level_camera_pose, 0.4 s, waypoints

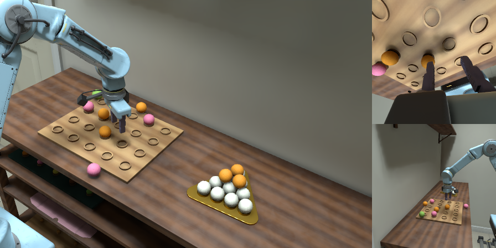R -165 672 907, 0 100 1, 54 0 -84, 48. Base. Camera 758, 5 59 80, 100 -8 0
R459668477500600501554500416048 B500500500

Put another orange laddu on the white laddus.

R448670483500600501554500416048
